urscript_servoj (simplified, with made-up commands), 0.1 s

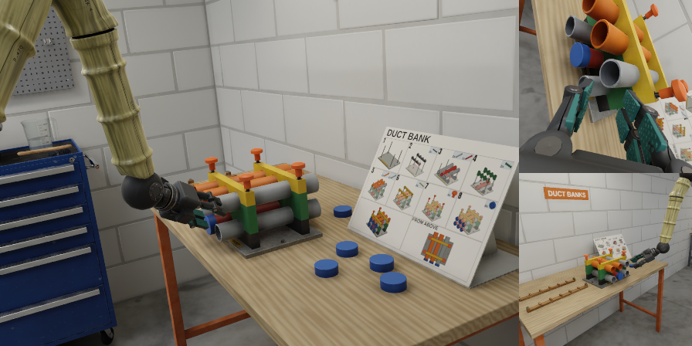R joints 149 5 -4 138 1 47 137, 691 -282 132, 85 -8 -53, 27 -79 55, 46. Torso joints 566. Base. Camera -253 -975 526, 84 48 -25, 47 -88 -10
servoj([2.6007, 0.0832, -0.0677, 2.4052, 0.0176, 0.8247, 2.3973])
rq_move(150)
set_torso([0.566])
set_base([0.000, 0.000, 0.0000])

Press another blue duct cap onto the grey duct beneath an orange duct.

servoj([2.6360, 0.0984, -0.1839, 2.3150, -0.0785, 0.5173, 2.3217])
rq_move(93)
